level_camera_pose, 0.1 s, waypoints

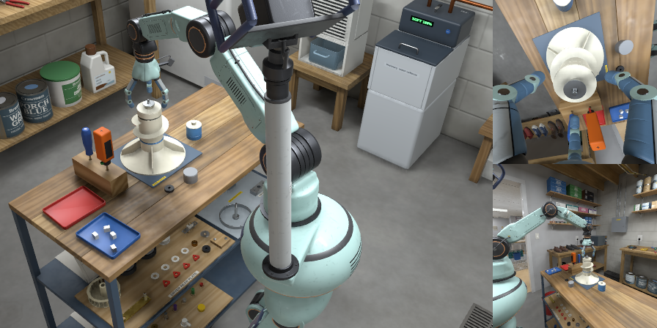R -290 1021 1597, -1 100 0, 6 0 -100, 102, tips 0 -59 147, 51 29 147, -51 29 146. Base. Camera 2045, 2 63 78, 100 -3 0
R428755649499600500506500400102t500500500i500500500m500500500 B500500500

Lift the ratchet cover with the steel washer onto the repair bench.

R427762649500600500507500400093t500505500i495497500m506497500
